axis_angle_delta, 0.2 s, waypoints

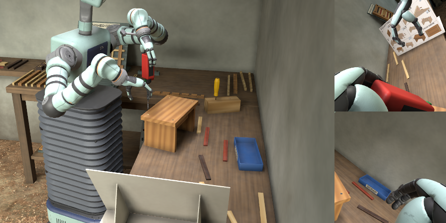R 515 -351 333, 1 37 -93, 91 39 16, 53, tips 13 7 105, 18 72 106, 4 72 105. L 456 -146 404, 7 8 -99, -77 64 0, 36, tips 21 -14 104, 16 -64 106, 2 -62 105. Base. Camera 1138 -1584 893, -35 84 -41, 92 39 2

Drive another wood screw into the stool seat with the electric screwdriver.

right position: 0.0 -0.1 0.0; gripper: 5.3; thumb: 0.0 0.0 0.0; middle: 0.0 0.1 0.0
left position: 0.0 -0.1 0.1; rotation: -0.64 0.47 -0.61 0.1; gripper: 2.1; thumb: -0.1 -1.3 -0.2; index: 0.0 1.0 -0.2; middle: 0.0 0.4 -0.1
base: 0.0 0.0 0.0
